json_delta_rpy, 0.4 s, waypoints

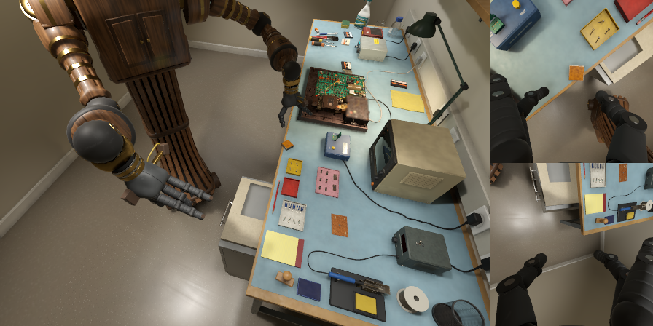R 738 -123 1192, 21 29 -93, 70 63 35, 75, tips 0 -49 145, 23 103 129, 0 44 147, -23 103 129. L 447 498 973, 23 3 -97, 3 -100 -2, 75, tips 0 49 145, 23 -99 132, 0 -44 147, -23 -99 132. Camera 1060 -101 1713, -53 30 -79, 49 87 0

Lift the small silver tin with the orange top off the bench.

{"right": {"position": {"x": 8.2, "y": 56.9, "z": 51.2}, "rotation": {"roll": 15.0, "pitch": 6.9, "yaw": -20.7}, "grip": 0.56, "thumb": {"thumb_x": 0.0, "thumb_y": 5.2, "thumb_z": 0.1}, "index": {"index_x": 0.0, "index_y": -0.1, "index_z": 0.4}, "middle": {"middle_x": 0.0, "middle_y": -1.7, "middle_z": 0.0}, "ring": {"ring_x": 0.0, "ring_y": -0.1, "ring_z": 0.4}}, "left": {"position": {"x": 11.2, "y": -8.1, "z": -61.5}, "rotation": {"roll": 0.8, "pitch": -7.3, "yaw": 0.6}, "grip": 0.56, "thumb": {"thumb_x": 0.0, "thumb_y": -3.9, "thumb_z": 0.3}, "index": {"index_x": 0.0, "index_y": -4.0, "index_z": -3.0}, "middle": {"middle_x": 0.0, "middle_y": 1.0, "middle_z": -1.0}, "ring": {"ring_x": 0.0, "ring_y": -4.0, "ring_z": -3.0}}}
